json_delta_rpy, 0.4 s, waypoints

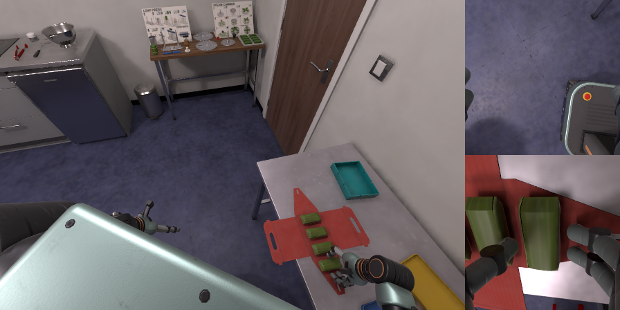R 353 -276 833, 14 20 -97, -82 -52 -22, 45, tips 0 -32 146, 12 30 147, -12 31 147. L 224 377 900, 37 6 -93, 8 -100 -3, 126, tips 0 75 146, 12 -74 147, -12 -74 146. Base. Camera 119 29 1624, 56 23 -79, 38 -92 0

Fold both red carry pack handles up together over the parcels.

{"right": {"position": {"x": 58.7, "y": 37.7, "z": 3.6}, "rotation": {"roll": -0.7, "pitch": -7.9, "yaw": -0.7}, "thumb": {"thumb_x": 0.0, "thumb_y": 0.2, "thumb_z": 0.0}, "index": {"index_x": 0.0, "index_y": 0.1, "index_z": -0.1}, "middle": {"middle_x": 0.0, "middle_y": 0.1, "middle_z": -0.1}}, "left": {"position": {"x": 0.2, "y": 0.0, "z": 0.0}, "rotation": {"roll": 0.1, "pitch": 0.0, "yaw": 0.0}, "thumb": {"thumb_x": 0.0, "thumb_y": 0.1, "thumb_z": -0.1}, "index": {"index_x": 0.0, "index_y": 0.1, "index_z": 0.1}, "middle": {"middle_x": 0.0, "middle_y": 0.4, "middle_z": 0.5}}, "base": {"forward": 0.0, "left": -0.1, "turn_left": 0.0}}
